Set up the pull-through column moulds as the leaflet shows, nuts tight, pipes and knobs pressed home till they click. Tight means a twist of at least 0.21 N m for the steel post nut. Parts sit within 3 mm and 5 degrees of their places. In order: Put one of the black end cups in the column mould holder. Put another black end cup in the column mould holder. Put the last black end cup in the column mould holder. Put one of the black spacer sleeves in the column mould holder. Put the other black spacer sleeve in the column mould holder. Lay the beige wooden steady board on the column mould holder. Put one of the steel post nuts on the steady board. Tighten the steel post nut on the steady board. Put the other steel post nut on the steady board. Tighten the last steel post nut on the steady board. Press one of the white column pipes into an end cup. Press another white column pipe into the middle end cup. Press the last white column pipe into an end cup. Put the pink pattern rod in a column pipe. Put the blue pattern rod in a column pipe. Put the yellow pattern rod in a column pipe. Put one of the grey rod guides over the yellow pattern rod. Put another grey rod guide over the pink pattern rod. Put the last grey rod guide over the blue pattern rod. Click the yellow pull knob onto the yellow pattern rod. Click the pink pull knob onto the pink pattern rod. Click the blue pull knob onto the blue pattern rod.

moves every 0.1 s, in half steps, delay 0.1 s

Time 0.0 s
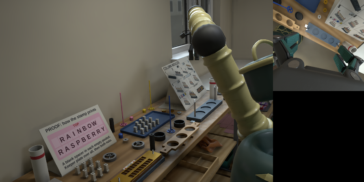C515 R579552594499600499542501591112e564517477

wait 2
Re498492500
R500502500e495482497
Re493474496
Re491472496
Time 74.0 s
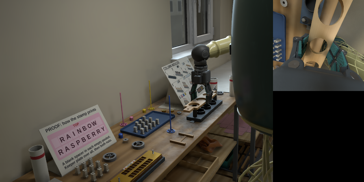C515 R577597555500600500580500440065e693519579

R544498602e553532447
R534500603e533518467
R525502603e515508483
R522502602e503500495
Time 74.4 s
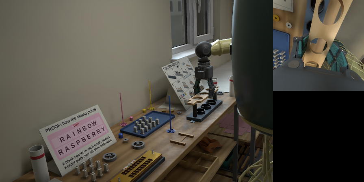C515 R585597576500600499580500440065e705526568

R516502601e497496503
R510502589e489496510
R505504571e489494512
R501504554e489494512
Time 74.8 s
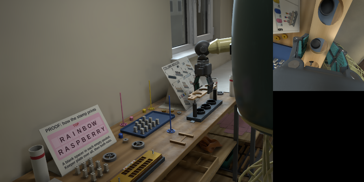C515 R589598597500600499580500439065e705526568

R500504539e489492512
R500502525e492496508
R499500514e495498505
R499498506e498500501
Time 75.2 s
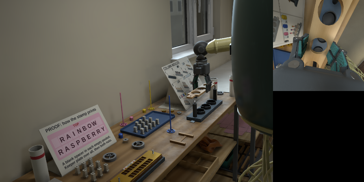C515 R590599607500600500580500439065e703525570

Re498498501
hold
hold
hold
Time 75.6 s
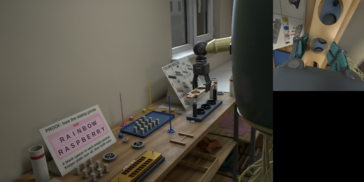C515 R590599608500600500580500439065e703525570

hold
hold
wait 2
R499498498
hold
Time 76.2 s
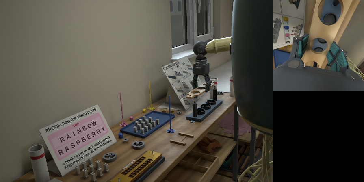C515 R590599608500600500580500439065e703525570

hold
R501500496
R509502488498500500500
R519504482
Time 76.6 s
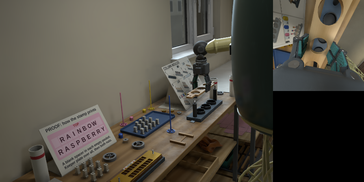C515 R590599607500600500580500439065e703525570

R522506477
R520506478
R512504485
R504504493
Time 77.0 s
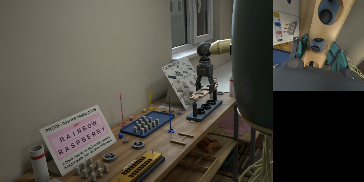C515 R594601603500600499580500439065e707526566

R499508498
R498514500e498506500
R498518500
R499520498
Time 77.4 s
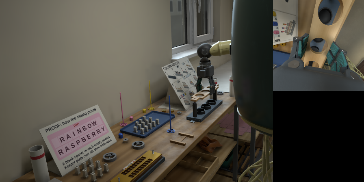C515 R594603603500600499580499440065e707527566

R499518498
R500518498
R500520498
hold
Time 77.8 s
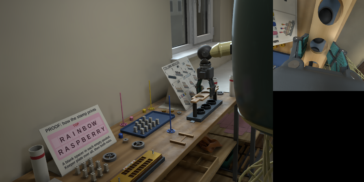C515 R594605603500600500580500439065e707527566

hold
hold
R500504498
R501494496500500500500
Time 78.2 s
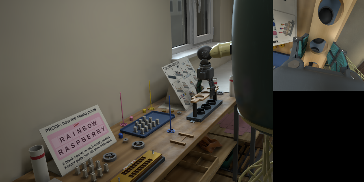C515 R594605603500600500580500439065e707527566

hold
R499496498
hold
R497498497
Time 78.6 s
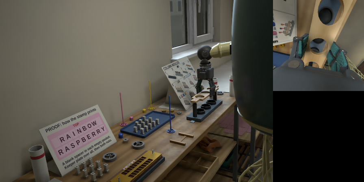C515 R594605603500600500580500440065e707527566

hold
R499500496500502500500
hold
R499502496500500500500
R499508496
R499514496
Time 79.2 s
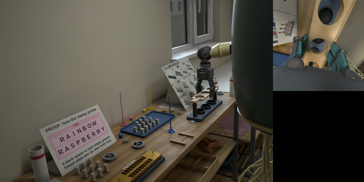C515 R594605603500600500579500439065e707527566

R501516496
hold
hold
R501506496
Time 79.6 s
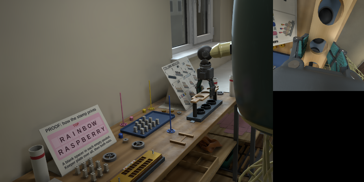C515 R594605603500600500579500439065e707527566

R501500496498498500500
hold
R499500498500498500500
R499502498
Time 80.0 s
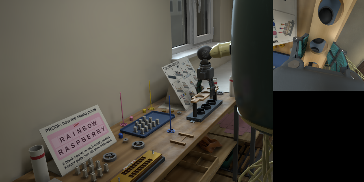C515 R594605603500600500580500440065e707527566

R497502497500498500500
R499502498500500500500
R501504496
hold
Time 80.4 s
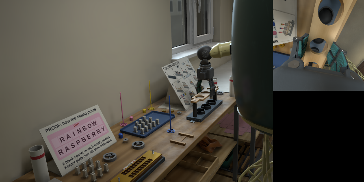C515 R594605603500600500580500440065e707527566

R499508496
R499514498e498508500
R499520498
hold
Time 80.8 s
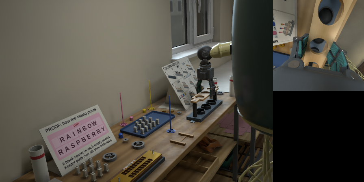C515 R594605603500600500580500440065e707527566

hold
hold
hold
R499506496
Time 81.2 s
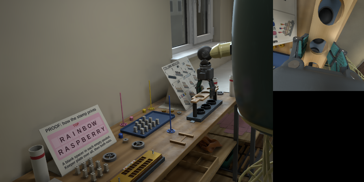C515 R594606603500600500580500440065e707527566

R499498496500500500500
R499496496
R499498498
R499498498500498500500
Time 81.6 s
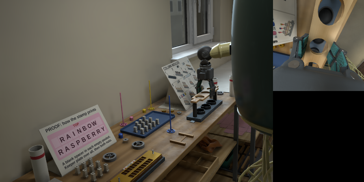C515 R594606603500600500580500440065e707528566

R499500498
R499500496500500500500
R499500496500502500500
R499500496
R499502496500500500500
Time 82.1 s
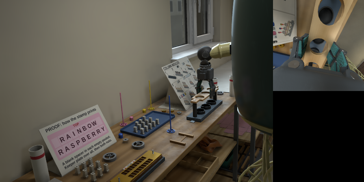C515 R594606603500600500580500440065e707527566

R499508496
R499512496
R499510496
hold
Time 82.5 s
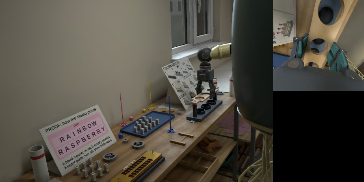C515 R594608603500600500580500440065e707527566

hold
hold
R499500496500500500512
hold
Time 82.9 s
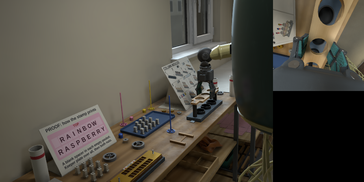C515 R594608603500600500580500440065e706527566

hold
R499498498
R497486497
R495466497500498500500
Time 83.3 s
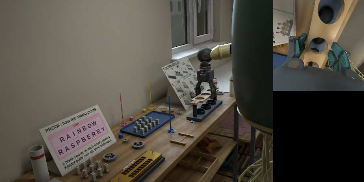C515 R594608602500600500580500440077e706527566

R477456484500490500500
R449460466500480500500
R425470452500474500497e452472550
R413476445500470500500e435462562
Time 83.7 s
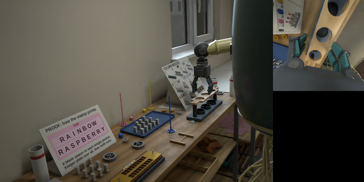C515 R586599597500600500586500448077e704524569

R411482443500468500496
R412486439500466500500
R416490440500468502496
R424494448500472502500
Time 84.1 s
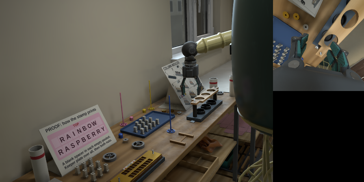C515 R570596586500600501594500467071e687512584

R433498454498476501500
R435502455498476501496
R433508454500476502500e376408541
R431514456500476500497e372420534
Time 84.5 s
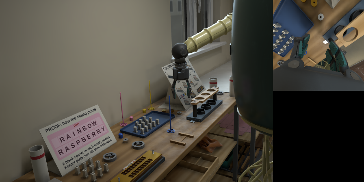C515 R555596576500600500599500486062e664492597

R428518451500474500500
R423518447500472502500
R417518444498470501496
R414522439498468501500
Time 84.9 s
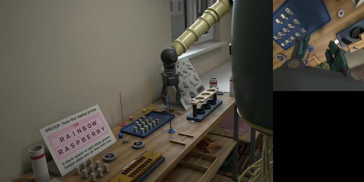C515 R538600564500600501600500508057e634476602

R411524436500468502497
R409522436500468502500e360490483
R408522438500466502496e368500477
R410522438500466500500e375504472
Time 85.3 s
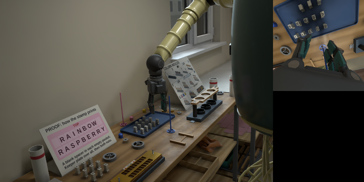C515 R521605553500600501596500529052e601471600

R408524438500466500500
R408524438500466502500
R409524436500468502500
R411524436500468502500
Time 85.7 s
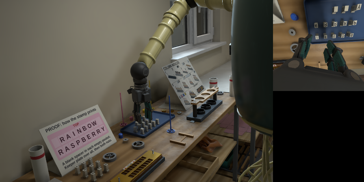C515 R500611538500600501584499554048e574472593

R412524439500468502497
R416526442500468502500e415530454
R431526454500474500500
R459530473500486500500
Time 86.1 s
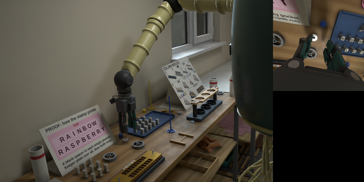C515 R482617525500600500569499572045e552476582

R483524487500494502500
R495512497
hold
hold
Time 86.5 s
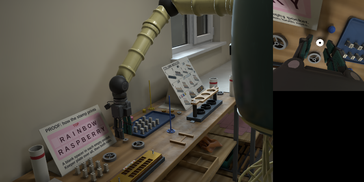C515 R478621523500600500566500575045e546480578

hold
hold
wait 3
R502500500
hold
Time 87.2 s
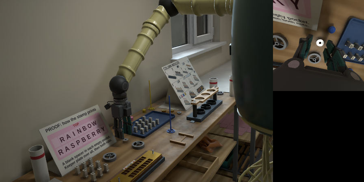C515 R478621523500600500566500575045e546480579

hold
hold
R506516501498500500500
R509530504498498500493
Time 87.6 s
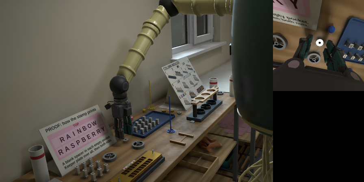C515 R478621523500600500566500575045e546480579

R509538506
R501532502500500500500
R500520498
hold
